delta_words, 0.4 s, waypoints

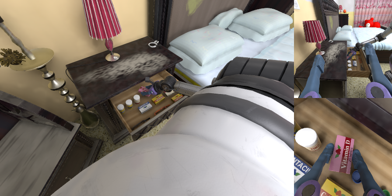R -9 595 497, -60 71 37, 52 -1 86, 45. L -411 190 230, 76 7 64, 64 -23 -73, 100. Camera 648, 0 81 59, 100 0 0

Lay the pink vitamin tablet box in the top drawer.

R left 3 down 29 away 4 close 1 L right 0 tipaway 0
